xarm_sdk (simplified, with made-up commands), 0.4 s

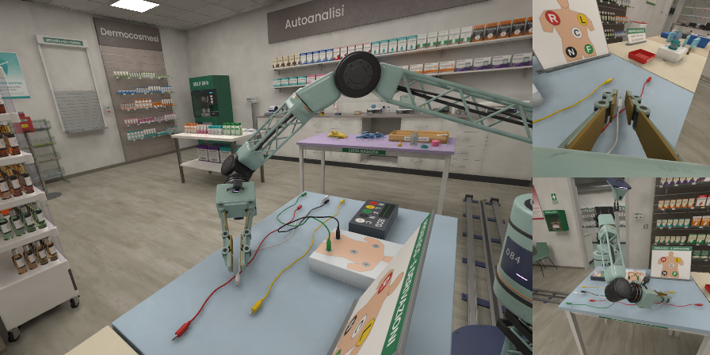R 981 157 48, -9 88 -47, 99 10 0, 20. Camera 849 729 451, 7 -95 -30, -100 -5 -6
arm.set_servo_cartesian([980.8, 156.8, 48.4, -179.7, -61.8, 95.5])
arm.set_gripper_position(97)

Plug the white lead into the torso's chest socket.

arm.set_servo_cartesian([981.1, 158.7, 29.5, -179.7, -61.8, 96.0])
